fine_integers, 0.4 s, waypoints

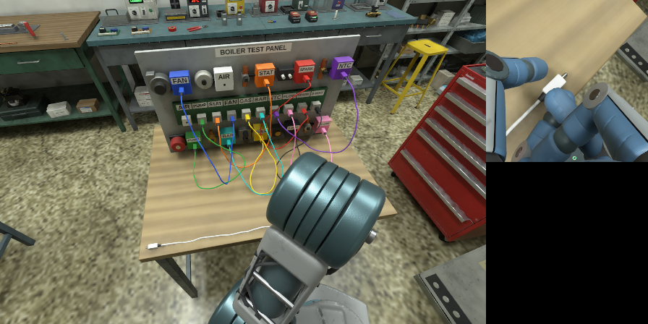R 401 -102 41, 47 -46 -76, -85 -45 -25, 6, tips 0 -39 158, -23 0 98, 0 -14 135, -2 0 151. Base. Head 9 50. Camera 17 175 698, 64 10 -76, 15 -99 0
40115,-10217,4086,23531,-15657,10365,610,0,-3887,15771,-2330,0,9827,0,-1378,13531,-206,0,15111,0,0,0,1550,8642

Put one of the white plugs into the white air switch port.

40092,-10258,977,23075,-16097,10272,1002,0,-3885,15775,-2342,0,9826,0,-1050,13969,245,0,14795,-11,0,-2,1540,8638
